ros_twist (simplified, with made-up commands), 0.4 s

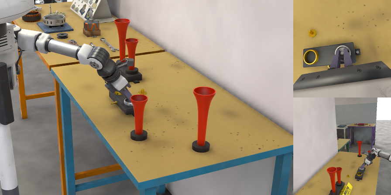R 727 -138 51, 51 -25 -82, -43 -90 0, 12. Base. Camera -636 -1184 826, 74 53 -41, 58 -81 1

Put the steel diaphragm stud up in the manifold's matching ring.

twist: {linear: {x: 0.000, y: 0.000, z: 0.000}, angular: {x: 0.00, y: 0.00, z: 0.00}}
gripper: {position: 0.016}
cmd_vel: {linear: {x: 0.000, y: 0.000}, angular: {z: 0.000}}
